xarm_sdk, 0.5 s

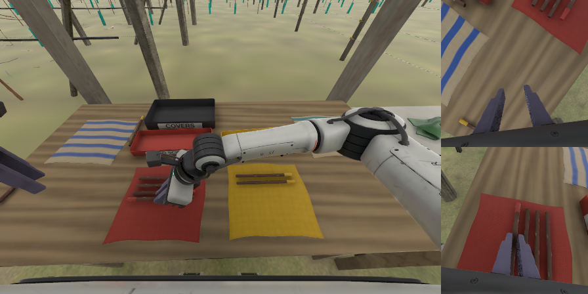R 326 182 39, -2 61 -79, 100 3 0, 11. L 335 486 117, 1 -2 -100, -76 -65 1, 40. Base. Head 0 49. Camera 148 0 468, 66 0 -75, 0 -100 0
right.set_servo_cartesian([326.2, 181.5, 38.6, -179.8, -37.8, 91.6])
right.set_gripper_position(72)
left.set_servo_cartesian([335.2, 486.2, 117.1, 179.7, -0.9, -49.1])
left.set_gripper_position(268)
base.move(0.0, 0.0, 0.0)
head.move(0.0, 48.8)

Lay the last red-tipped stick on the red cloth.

right.set_servo_cartesian([326.3, 182.4, 22.5, -179.9, -38.0, 91.5])
right.set_gripper_position(55)
left.set_servo_cartesian([326.8, 564.5, 117.2, 180.0, 0.0, -37.6])
head.move(0.1, 48.8)
